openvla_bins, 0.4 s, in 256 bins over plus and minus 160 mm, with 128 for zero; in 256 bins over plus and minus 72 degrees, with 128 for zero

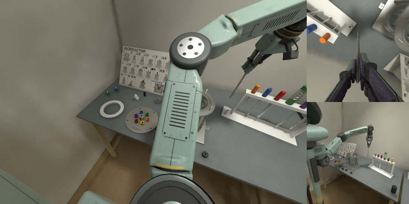R 415 -149 495, -1 46 89, -100 6 -4, 7. Base. Head 22 45. Camera 1351, 0 -71 -70

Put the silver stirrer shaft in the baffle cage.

65 112 92 128 145 145 1 128 128 128 128 128
